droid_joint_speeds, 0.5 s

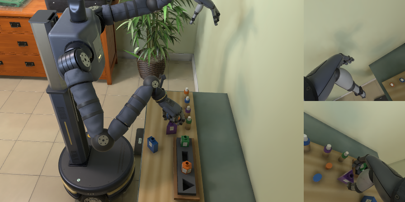R joints 26 41 -31 126 20 -101 60, 488 -247 107, 0 0 -100, 94 -35 0, 50, tips 15 14 124, 24 79 125, 6 79 125, -10 40 66, -21 39 60. L joints 98 15 -54 75 55 -106 46, 625 76 450, 0 0 -100, -100 0 0, 96, tips 15 12 123, 21 -106 124, 4 -106 125, -13 -107 122, -28 -104 102. Torso joints 693. Base. Camera 399 -1105 985, -1 75 -66, 100 3 2

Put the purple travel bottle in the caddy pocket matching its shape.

[-0.10, 0.00, -0.03, -0.04, -0.08, 0.12, 0.02, 0.73, 0.000, 0.025, 0.000, -0.001, -0.020, 0.000, 0.000, -0.020, -0.001, 0.000, 0.000, 0.000, 0.000, 0.000, 0.000, 0.00, 0.00, 0.00, 0.00, 0.00, 0.00, 0.00, 0.00, 0.000, 0.000, 0.000, 0.000, 0.000, 0.000, 0.000, 0.000, 0.000, 0.000, 0.000, 0.000, 0.000, 0.000, 0.000, 0.000, 0.000, 0.000, 0.000]
